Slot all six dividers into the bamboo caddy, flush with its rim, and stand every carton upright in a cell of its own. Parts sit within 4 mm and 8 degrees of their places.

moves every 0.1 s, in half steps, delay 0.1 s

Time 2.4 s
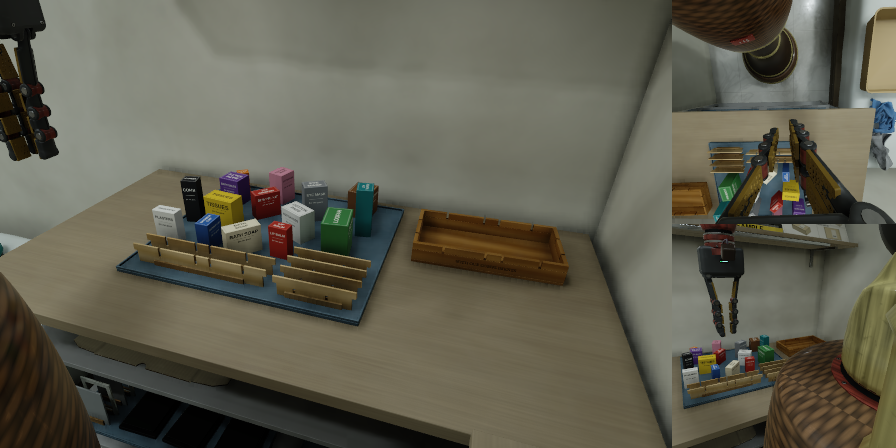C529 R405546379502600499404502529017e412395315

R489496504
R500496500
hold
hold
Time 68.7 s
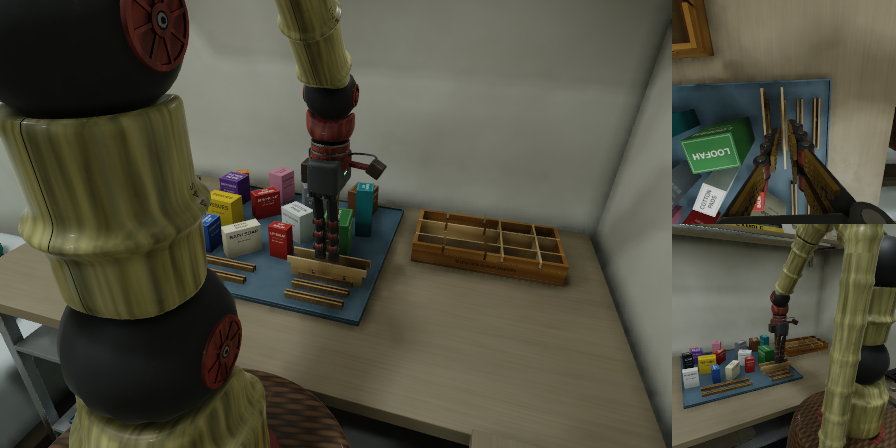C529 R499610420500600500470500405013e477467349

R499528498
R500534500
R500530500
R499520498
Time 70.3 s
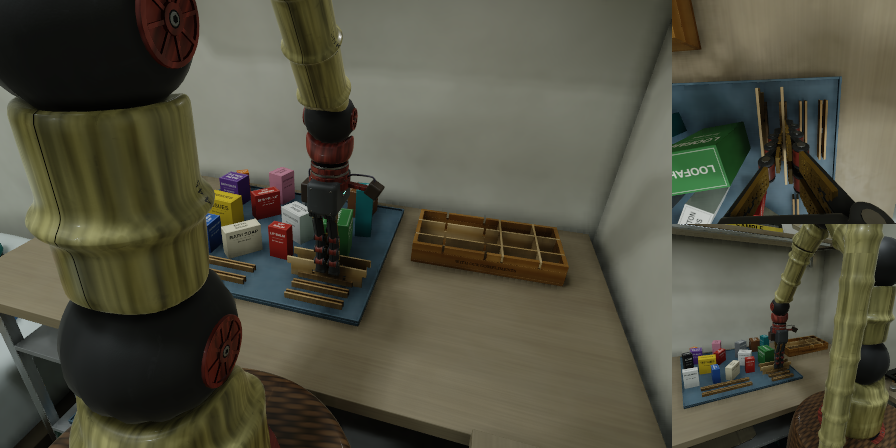C529 R498619420500600501470501405003e479470354

hold
R499476498
R502450499
R507422502500504500500
R520408504498510501500
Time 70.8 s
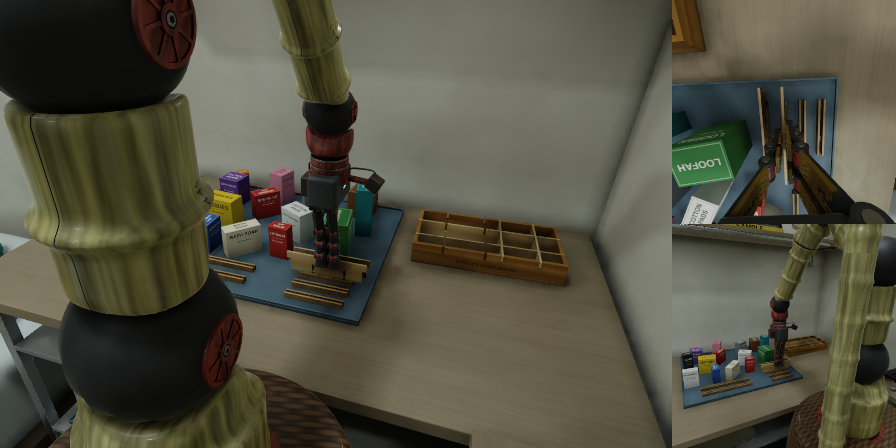C529 R499610420500600501469501405003e477467349

R552406516498528501500
R585418528498546501500
R612448538500558500500
R623478541500564500500
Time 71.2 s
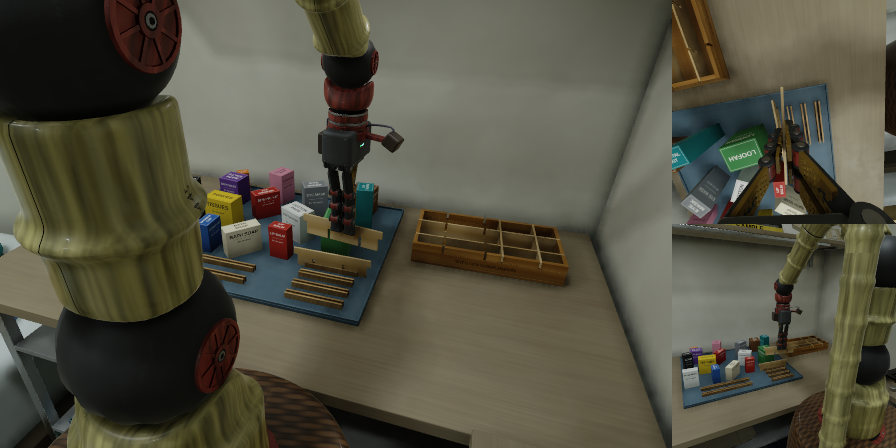C529 R511594424500600501448500415003e481464347

R625494540499566498500
R625498540499568498500
R625498540501568497500
R625498538501566497500
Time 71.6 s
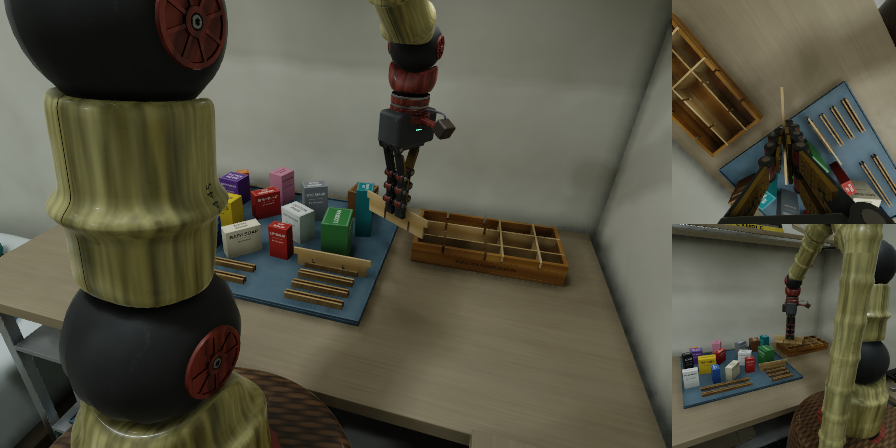C529 R540593434499600500412499453003e494471357

R625498538501566496500
R623498541499568496500
R619500540499566498500
R612502538501560497500
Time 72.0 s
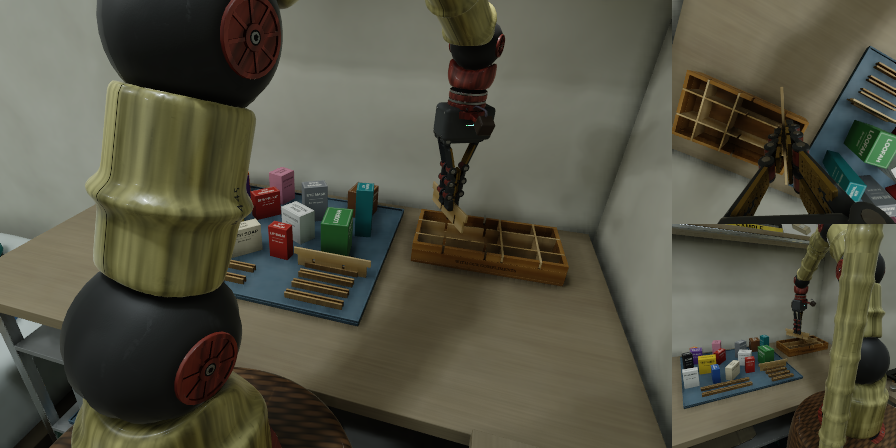C529 R563593442499600500400499494003e509481367

R590518529501550497500
R564532521501536497500
R531548511501520497500
R511550502
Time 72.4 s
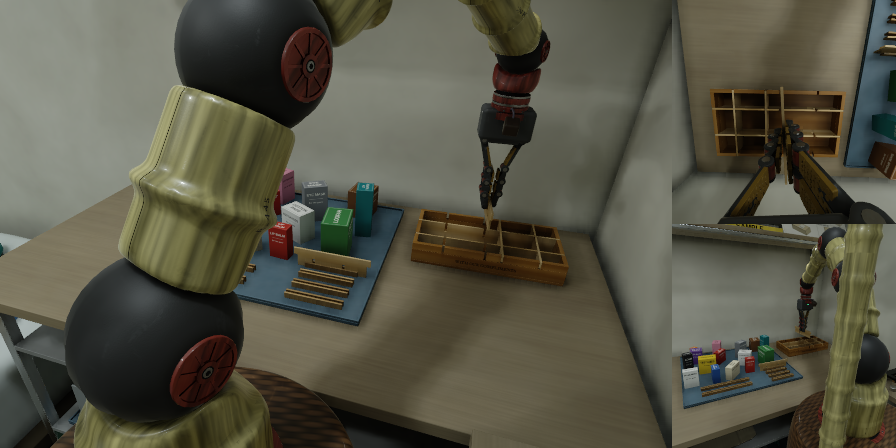C529 R581598448499600500403499525003e518491373

R499540498501502497500
R497524497
R497508499
hold
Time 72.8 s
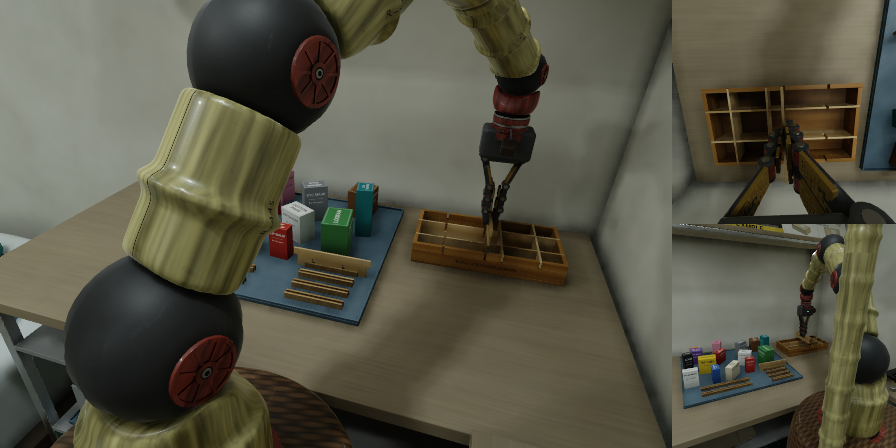C529 R581606448500600500404500527003e519493374

hold
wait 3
R495496497
hold
hold
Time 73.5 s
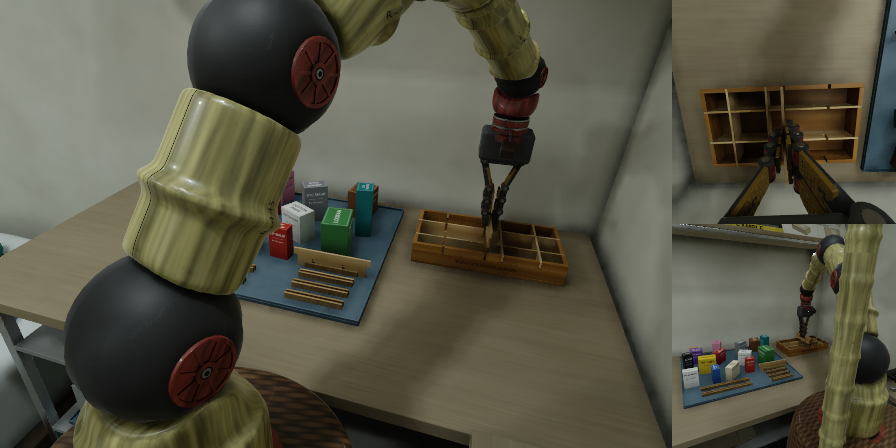C529 R581606448500600500404500527003e519493374

R497494499
hold
hold
hold
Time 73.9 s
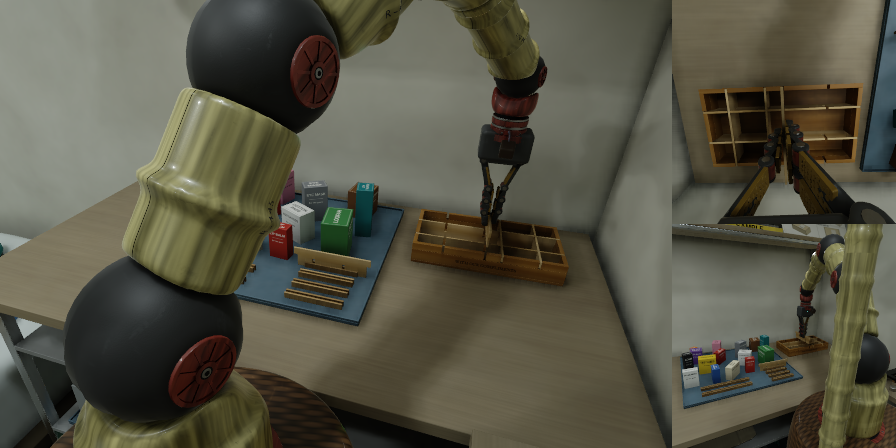C529 R581606448500600500404500527003e519493374

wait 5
R499502496504500499500
R499508496508500497500
R499514496508500497500
R497518497506500498500
R497520499
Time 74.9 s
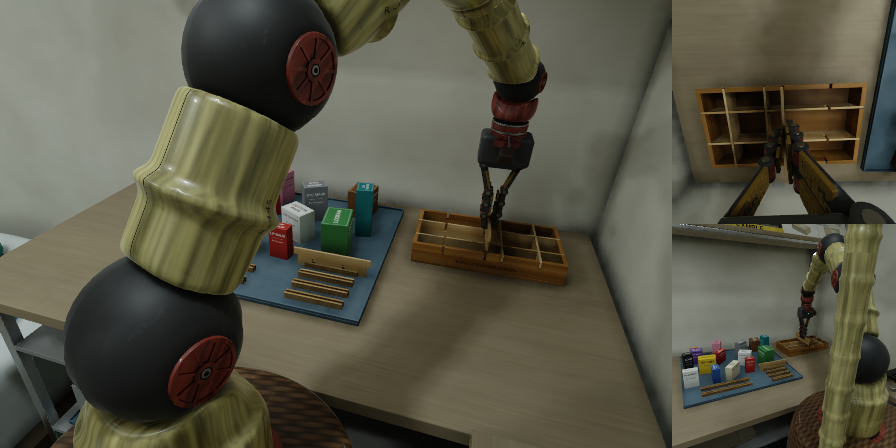C529 R581609448501600505404500527003e519492373

R497518499
R497508497
R496502493
R496498495496500501500
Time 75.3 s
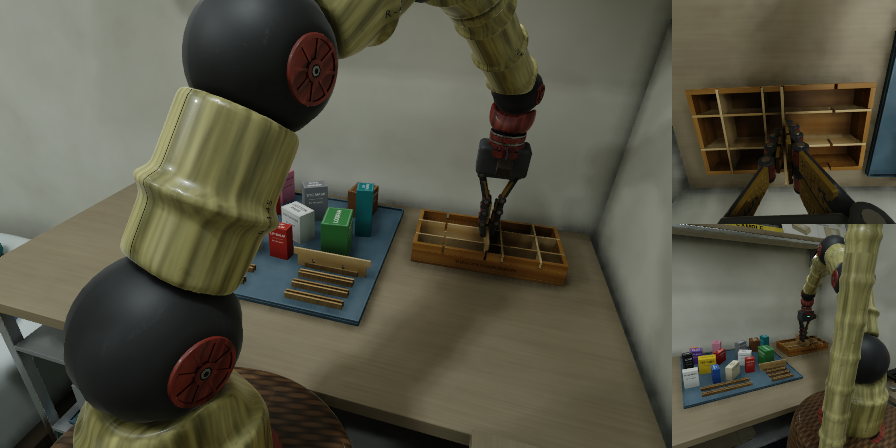C529 R581613448502600505404500527003e519493373

R497500499491500503500
R498502501491500503500
R500504500
R499510498
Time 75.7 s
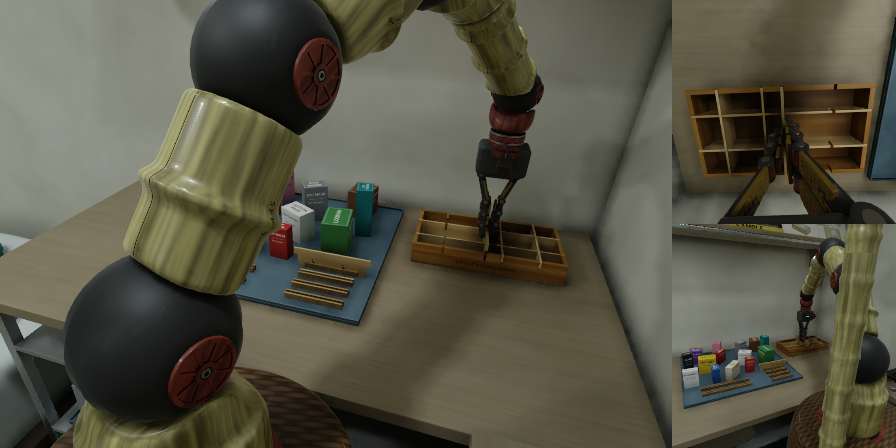C529 R581614448500600500404500527003e521496376

R497518499
R497526499
R500530500
R500510500
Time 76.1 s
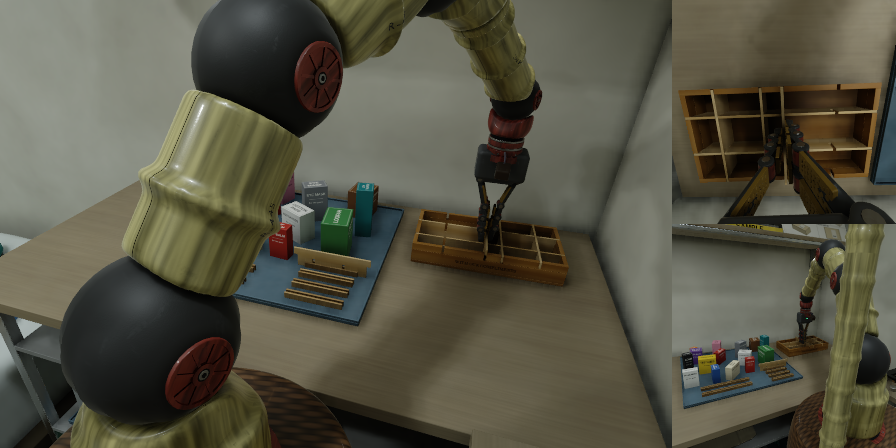C529 R581618448500600500404500527003e522498377

hold
hold
R499498498502500499510
R499498498502500499507
hold
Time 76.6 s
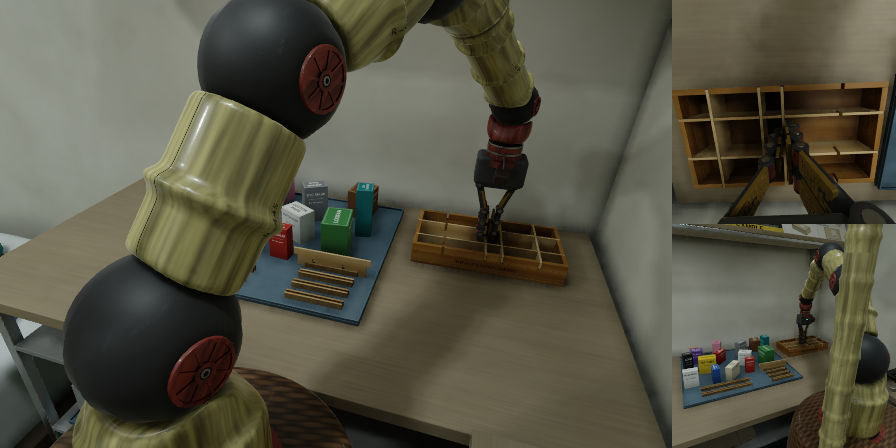C529 R581619448500600500404500527003e522498377

hold
hold
hold
hold
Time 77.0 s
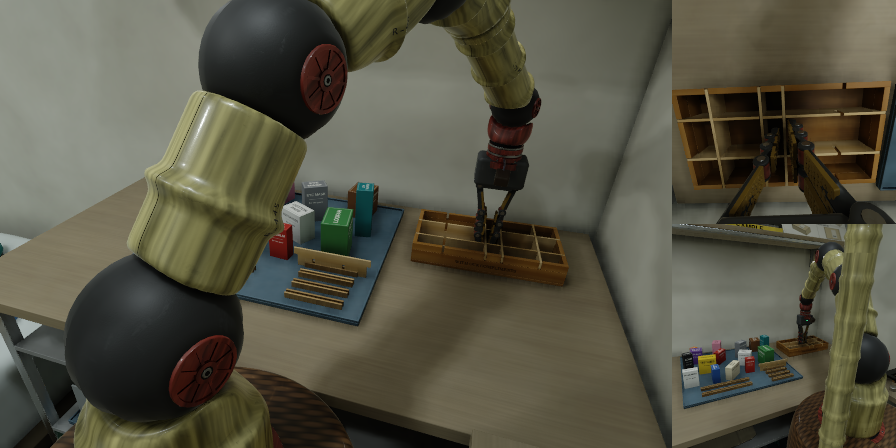C529 R581619448500600501404500527013e522498377

hold
hold
R497472499
R496444499
R488416496499506498500
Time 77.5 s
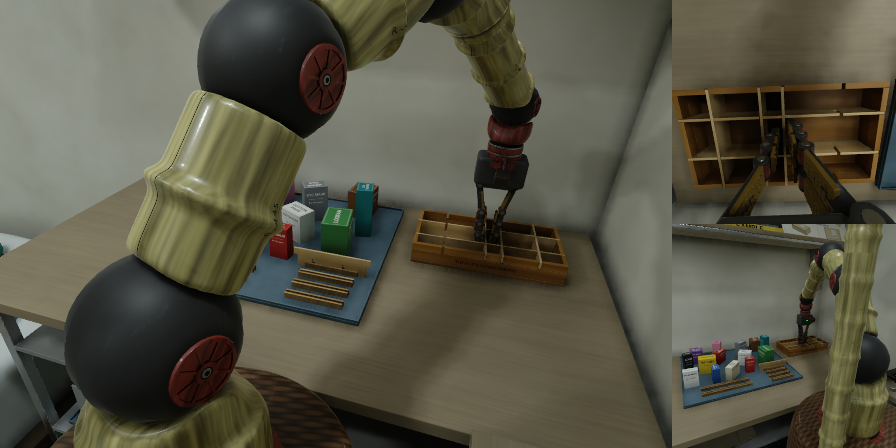C529 R581614448500600501404500527013e521496376

R472410491498516501500
R434426484500536500500
R397456478500554500500
R372480469498568501500
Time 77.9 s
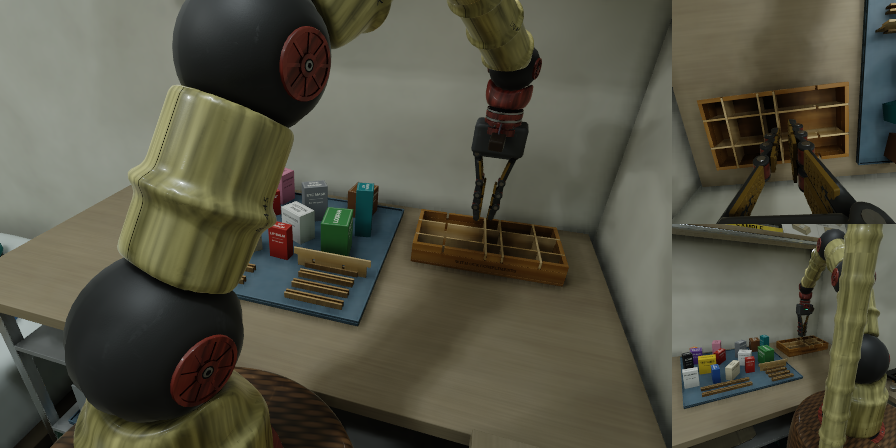C529 R572601446501600501410500544013e511484369

R365490467498574501500
R365498467501574502500
R365498467501574502500
R365498468499574503500
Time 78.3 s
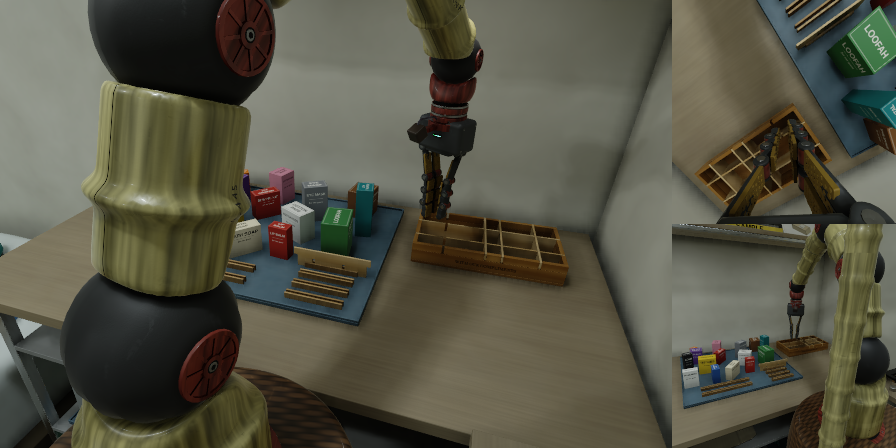C529 R541599439501600501450500587013e495474361

R365498468499576503500
R365498468499576503500
R367496469501572502500
R381496473501564502500
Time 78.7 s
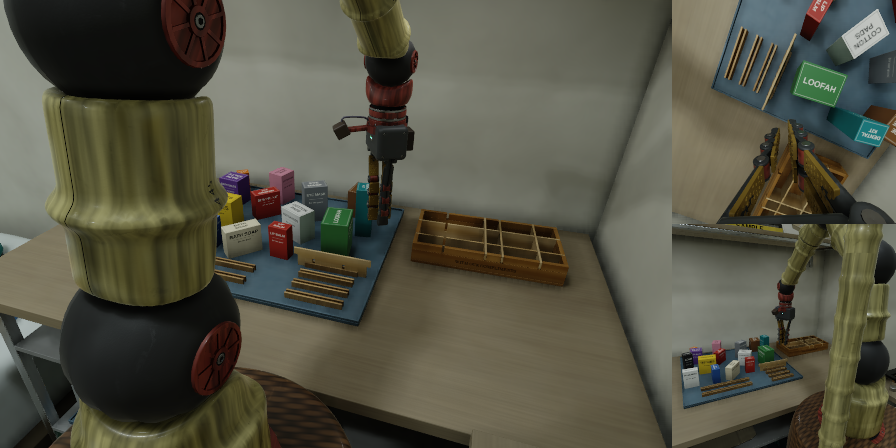C529 R516599433501600501496500600013e482467353

R403500476501554502500
R437516483499536503500
R470530493499518503500
R491532499
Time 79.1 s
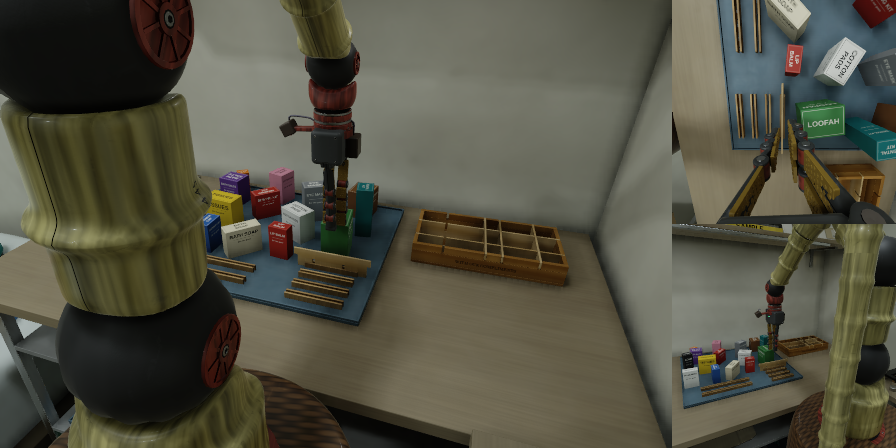C529 R498601429501600501529499596013e477466351

R500522500
R501508497
hold
hold
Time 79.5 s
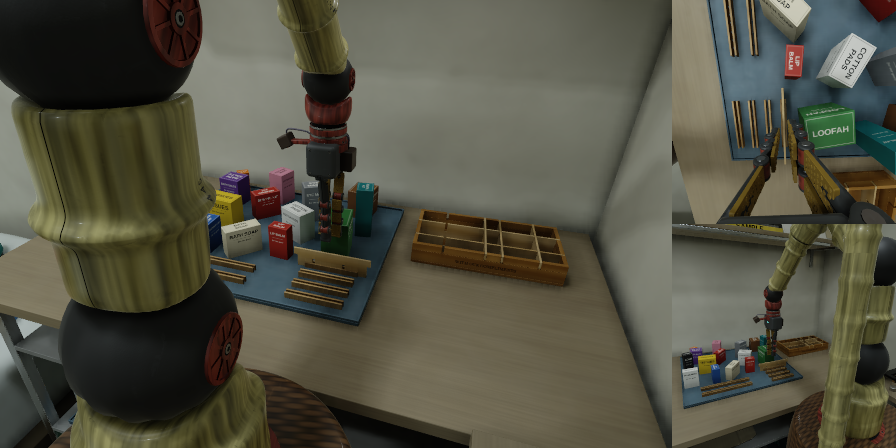C529 R498606429500600500530500596013e477468353

hold
hold
hold
R502498499
R504498499
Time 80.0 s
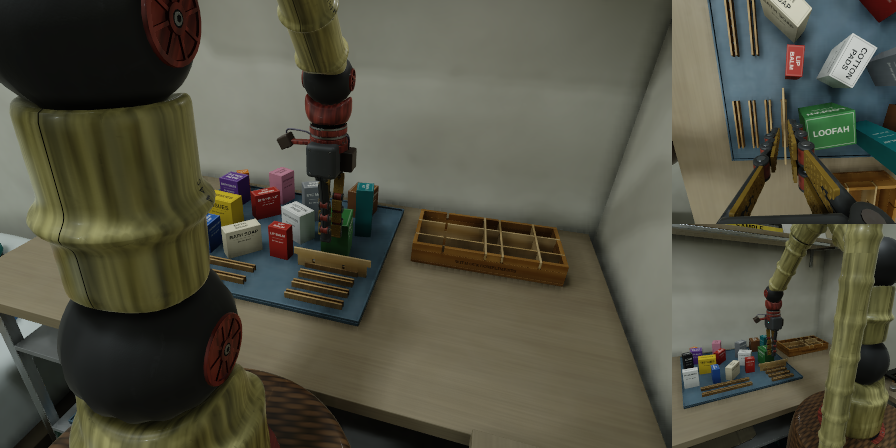C529 R498606429500600500530500596013e477468353

hold
R501498497
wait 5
R501510497
R501524497
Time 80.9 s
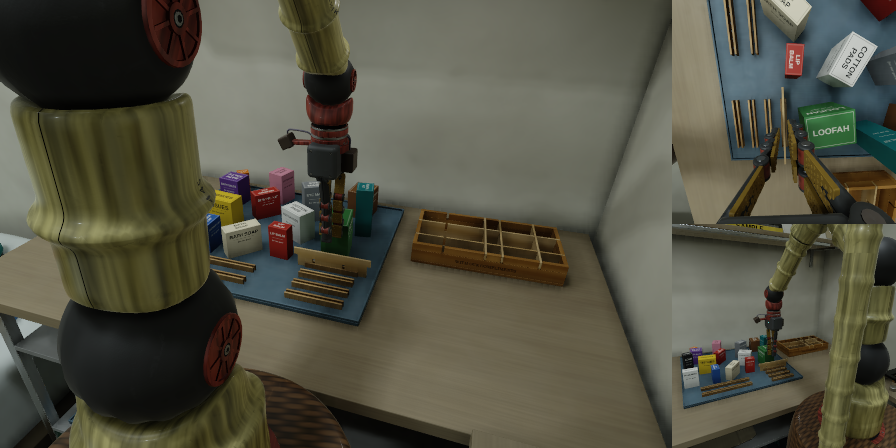C529 R498607429500600500530500596013e477468353

R501540497
R500548500
R499542498
R499530496
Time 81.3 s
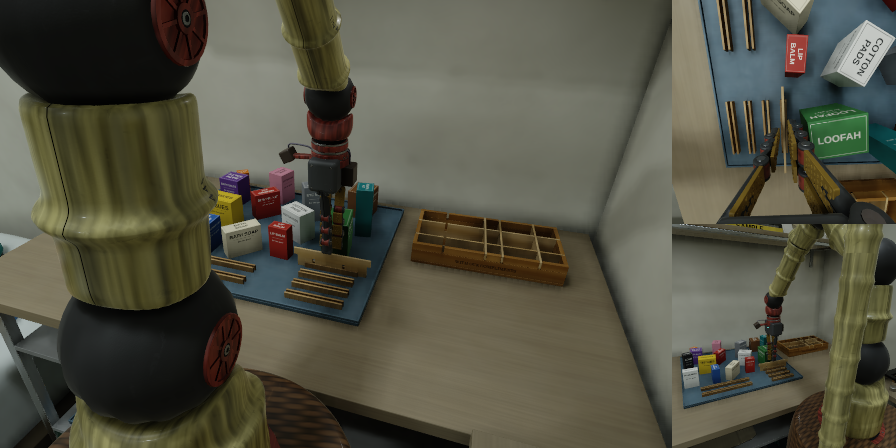C529 R498616429500600500530500596013e479472359

R501514497
R501504496
hold
R499498498
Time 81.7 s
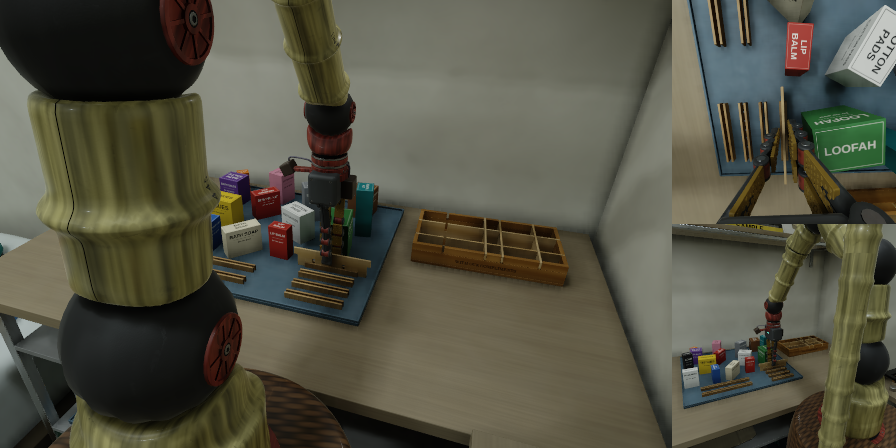C529 R498619429500600500530500596013e479473360

R500498500500502500487
hold
hold
hold
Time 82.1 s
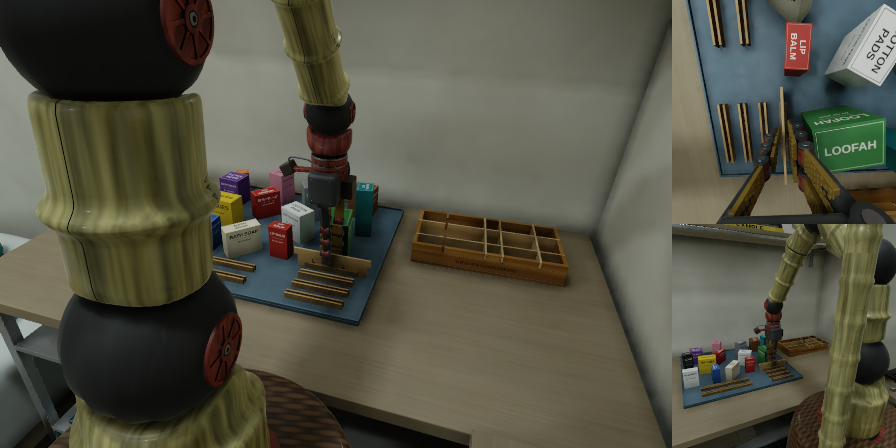C529 R498619429500600500530500595011e479473360

hold
hold
hold
hold
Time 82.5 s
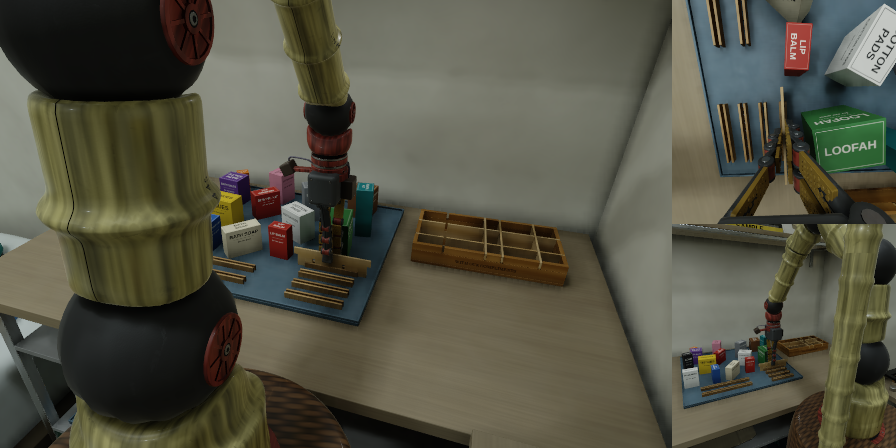C529 R498619429500600500530500595003e479473360

hold
hold
R501474497
R501446497
R502416499503498501500
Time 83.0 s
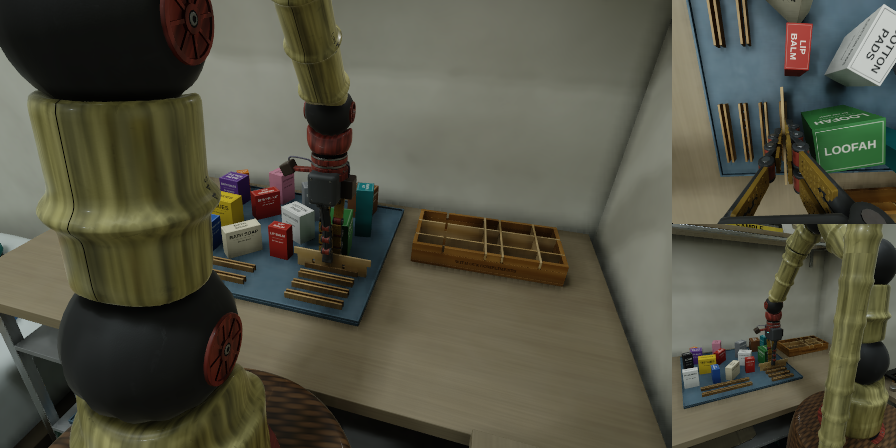C529 R498616429500600500530500595003e479471357

R509402501500492500500
R539406514500472500500
R570422527498450501500
R597454537498432501500
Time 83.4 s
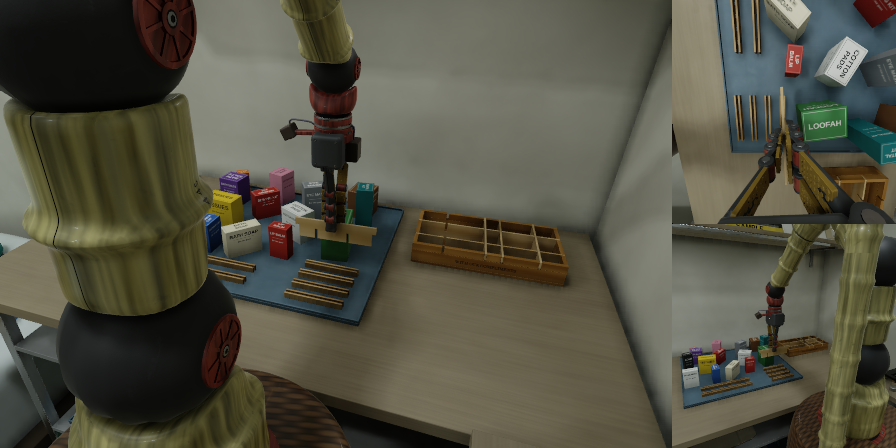C529 R505595432500600501512499599003e479466350

R611482543500422500500
R616498543499416498500
R616498543501416497500
R613496542501416497500
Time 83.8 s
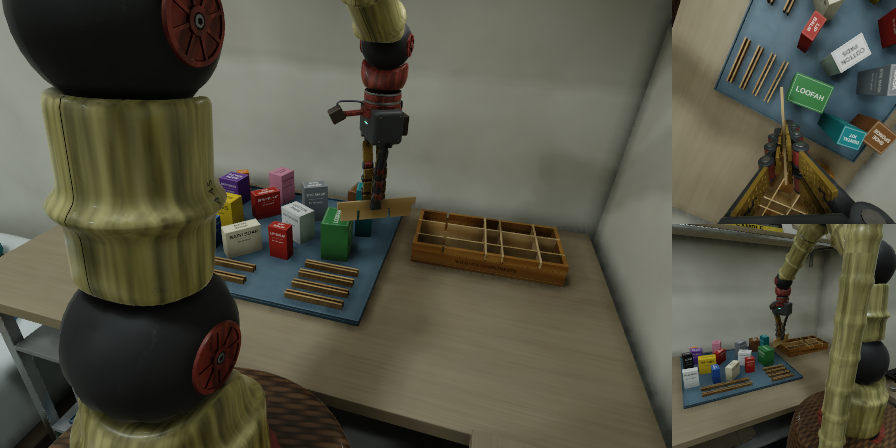C529 R526593440499600500462500592003e490471360

R613498540501418497500
R611498541501418497500
R606502540501422497500
R587514534501436497500
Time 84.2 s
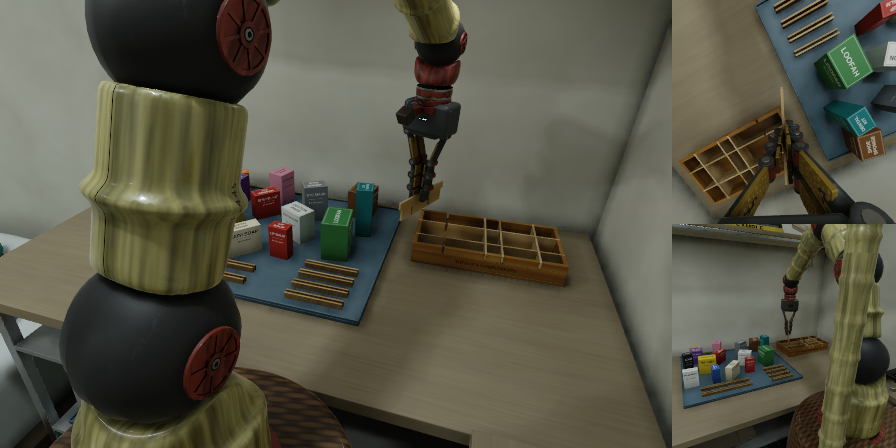C529 R552593450499600500413499549003e502480369

R563530523501452497500
R534544512501472497500
R512552504501488497500
R499542498
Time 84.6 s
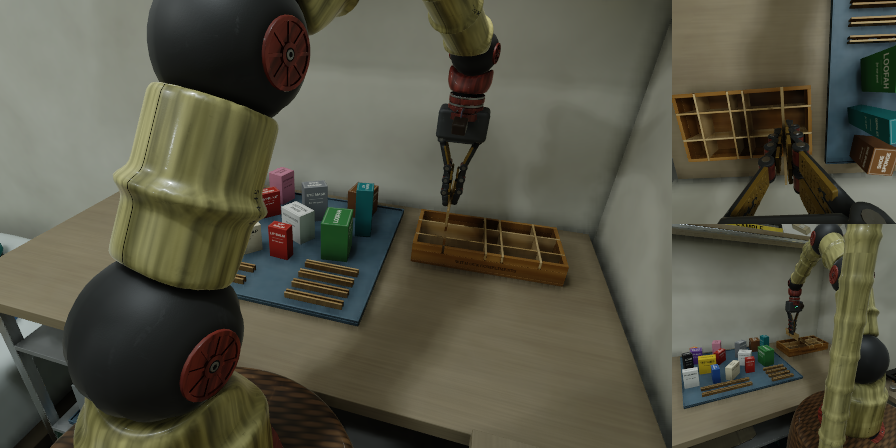C529 R562601454500600500404500528003e509487375

R497526497
R497506499
hold
hold
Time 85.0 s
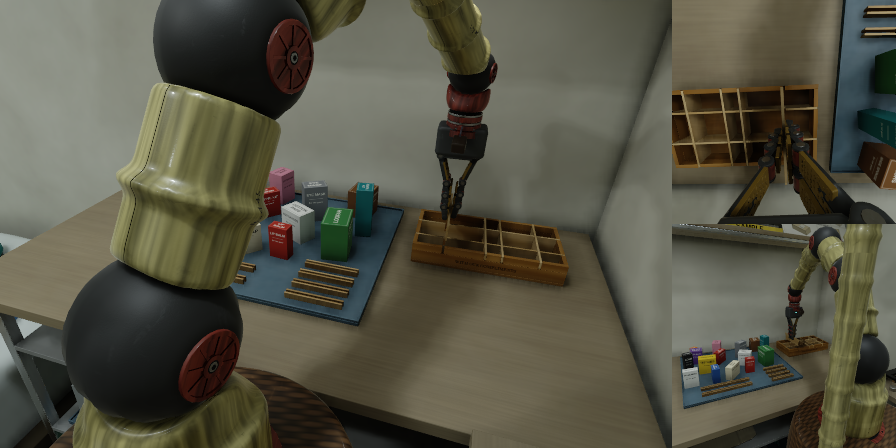C529 R562606454501600500404500527003e509488376

hold
hold
hold
R495496497
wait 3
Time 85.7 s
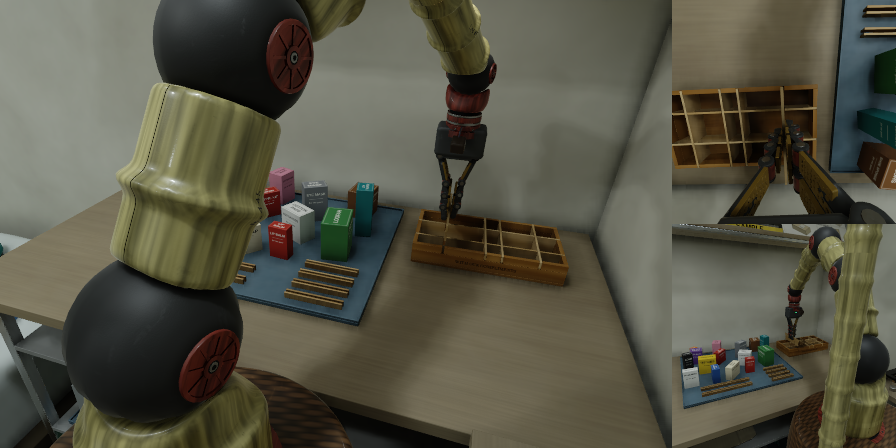C529 R561606454500600500404500528003e509488376

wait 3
R497500497504500499500
R497506497508500499500
R496514495508500499500
R497520497506500498500
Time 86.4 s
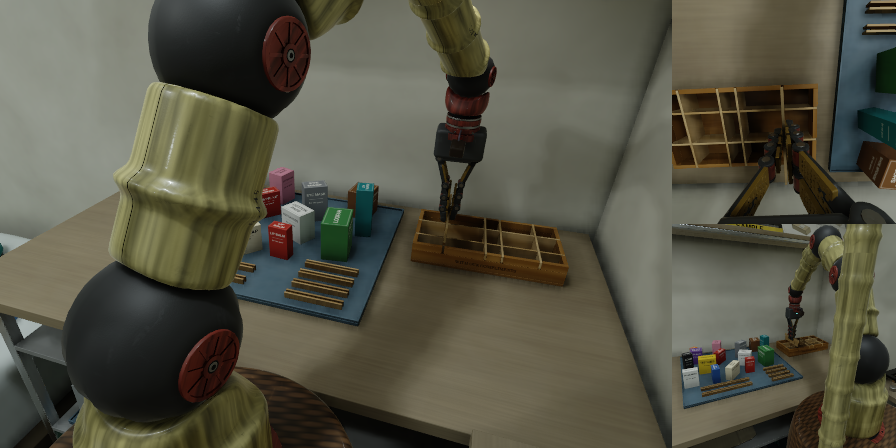C529 R561608453501600504404500528003e509487374

R497522499
R497516499
R496508495
R497502492
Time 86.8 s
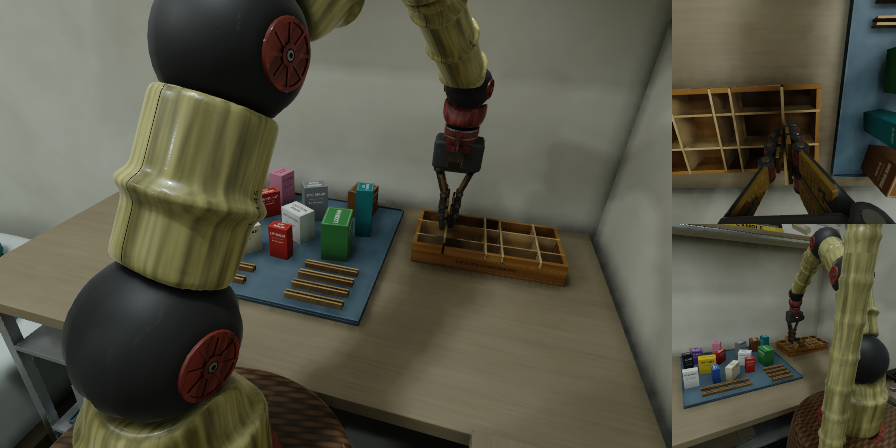C529 R561612453502600505404500527003e509489375

R498498494496500501500
R499500498491500503500
R498502501
R499506503496500501500
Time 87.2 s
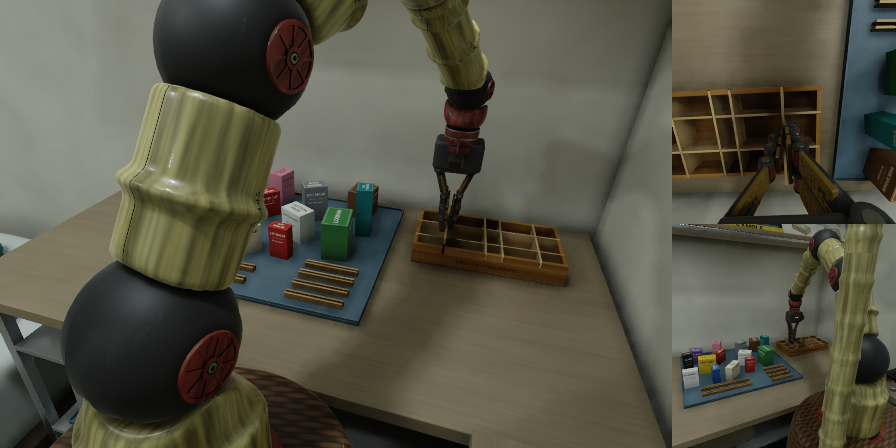C529 R561613453500600501404500527003e510491377

R498510501
R497516499
R497520499
R498518501
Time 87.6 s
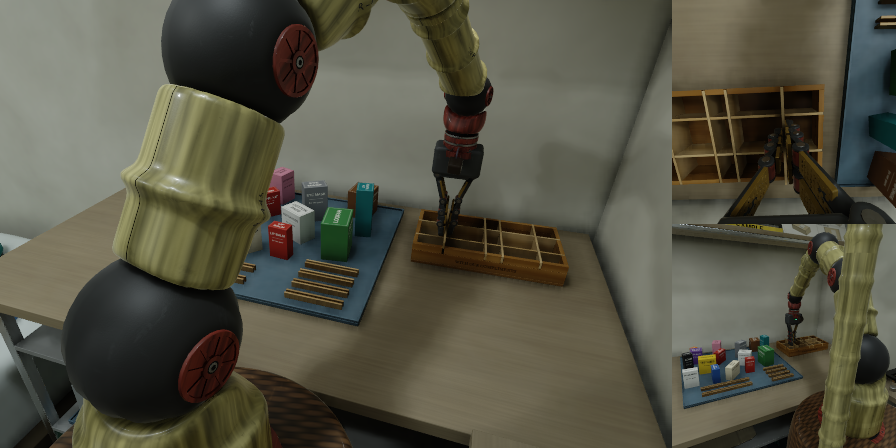C529 R561617453500600501404500527003e511493378

hold
R497500499
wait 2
R499498498500500500510
R499498498500500500507
